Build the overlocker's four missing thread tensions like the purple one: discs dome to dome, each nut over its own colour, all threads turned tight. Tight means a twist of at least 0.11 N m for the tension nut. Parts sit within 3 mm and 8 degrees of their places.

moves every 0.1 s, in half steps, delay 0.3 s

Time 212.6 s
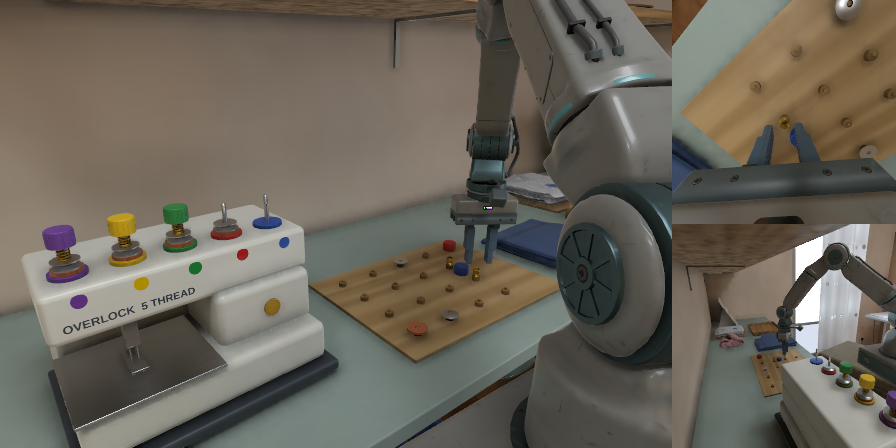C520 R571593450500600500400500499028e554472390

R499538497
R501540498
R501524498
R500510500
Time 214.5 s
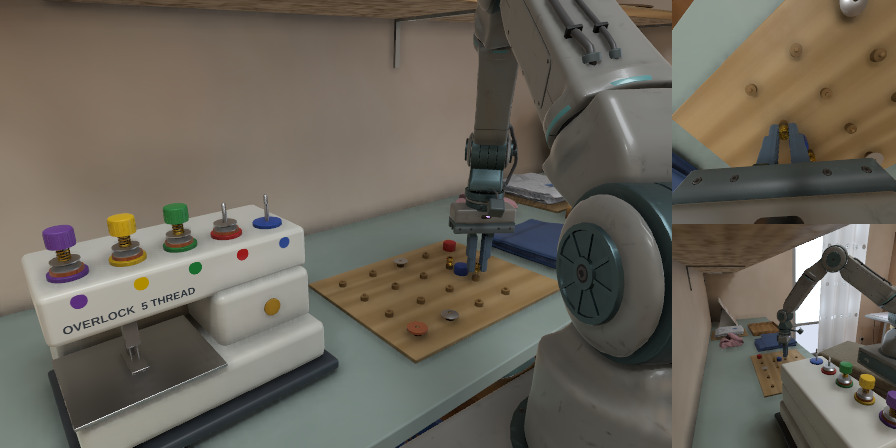C520 R571596450500600500400500500012e554474391

R411430450499522502500
R411434450500522500500
R412436448498522499500
R410436447498522499500
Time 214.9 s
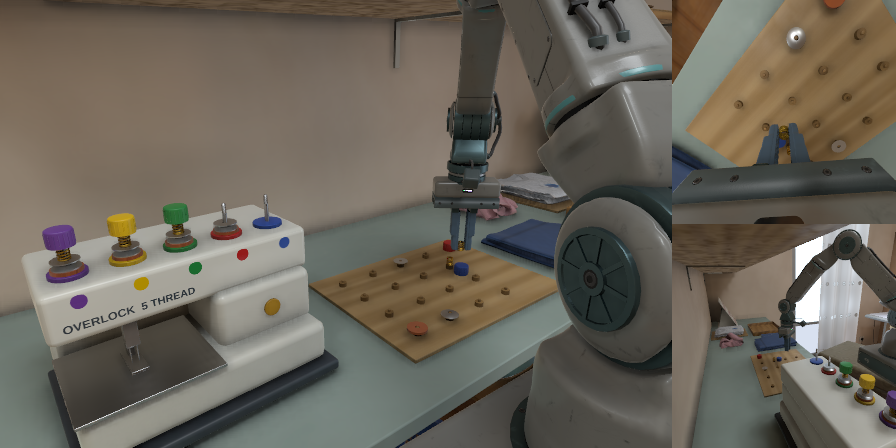C520 R556580441500600500401500515012e544460376

R412436448499522502500
R409436449499522502500
R411436450498522499500
R410438447498522499500
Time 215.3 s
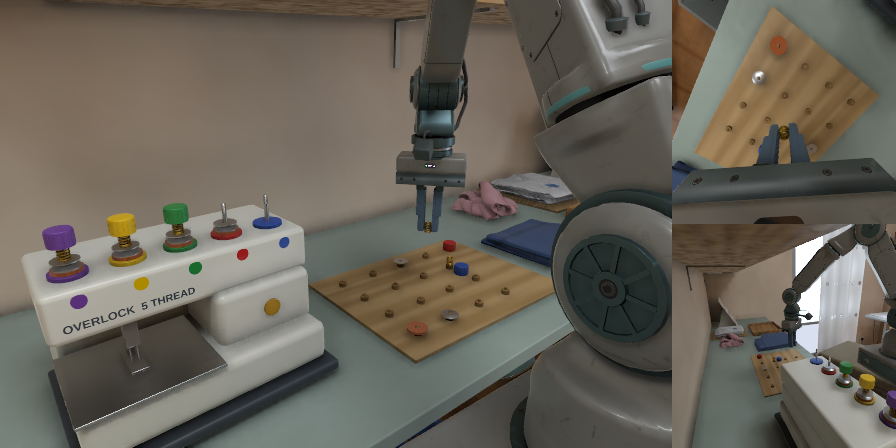C520 R538567431500600500405500530012e536451361

R412438448500522500500
R412436448499522502500
R411436450499522502500
R409438449498522499500
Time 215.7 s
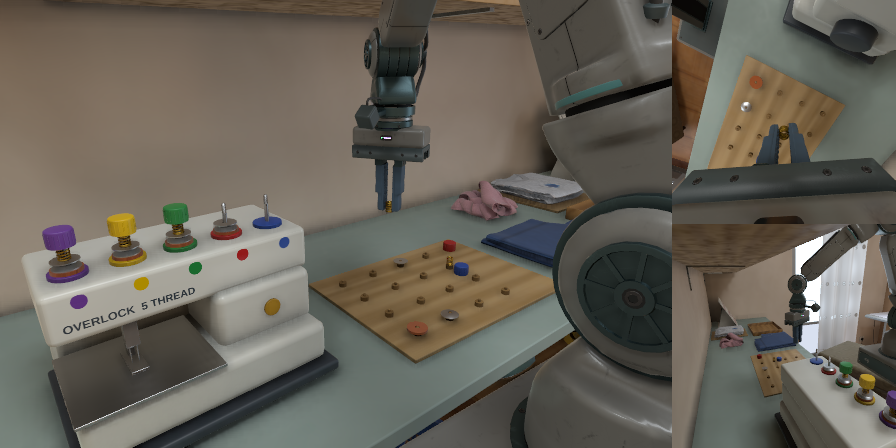C520 R520554421500600500411500545012e534446347

R408440447498522499500
R406446446500522500500
R404452445499524502500
R401468441500524500500
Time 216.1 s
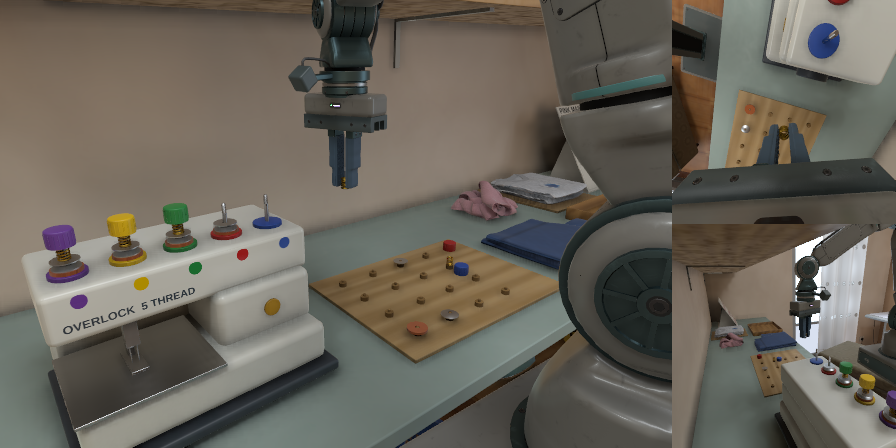C520 R504543412500600500417500556012e535443340

R400484441500524500500e467504480
R409500445500520500500
R423508456499518502500
R445510470499512502500
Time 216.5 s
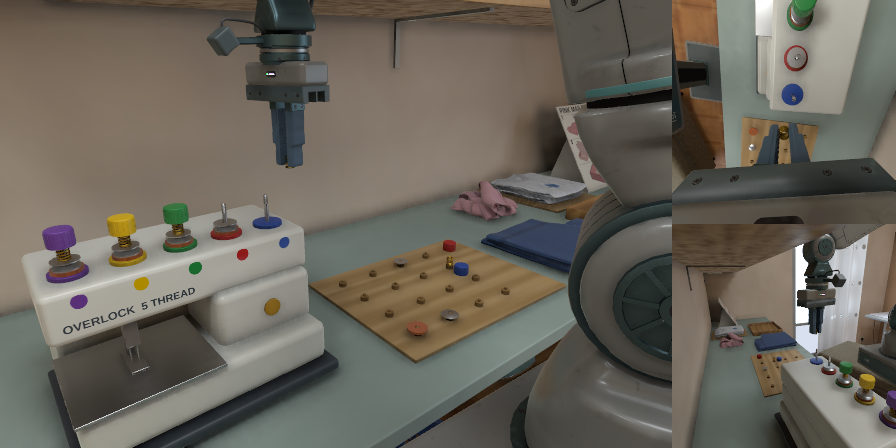C520 R485533401500600500428500569012e533443334

R464508479499508502500
R482504487500504500500
hold
hold
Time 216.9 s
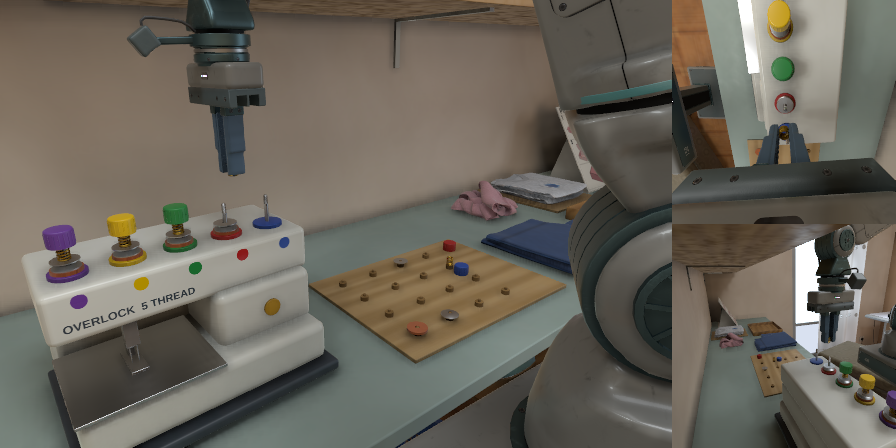C520 R468534391500600500437500578012e525444332

hold
hold
R499512502
R497526501
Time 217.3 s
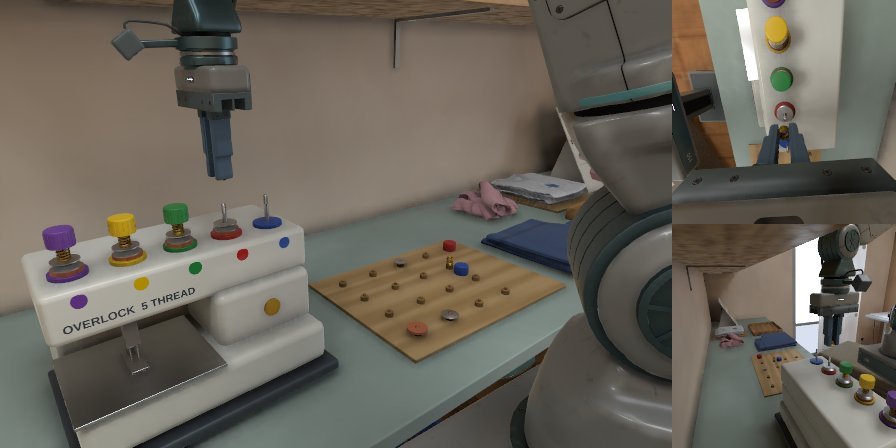C520 R467534390500600500438500579012e525444332

R497536501
R500536500
R502534501
R502532501
